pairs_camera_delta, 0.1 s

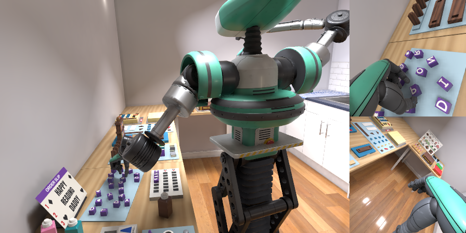R 384 -267 1257, 5 97 25, -30 -22 93, 96, tips 15 -12 123, 21 106 124, 4 106 125, -13 107 122, -28 104 102. L -263 288 1127, 5 97 25, 75 13 -65, 19, tips 15 -23 124, 15 -71 125, 6 -43 74, -10 -40 66, -21 -39 60. Base. Camera 606, -5 -97 -25

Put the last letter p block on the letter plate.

R: position x=+1 y=+0 z=+0 | L: position x=-5 y=+5 z=+3 rotation rx=+0.2 ry=+1.4 rz=+0.3 grip=-1 thumb thumb_x=+0 thumb_y=+0 thumb_z=+0 index index_x=+0 index_y=+0 index_z=+0 middle middle_x=+0 middle_y=+0 middle_z=+0 ring ring_x=+0 ring_y=+0 ring_z=+0 little little_x=+1 little_y=+0 little_z=+0 | base forward=+0 left=+0 turn_left=+0.0
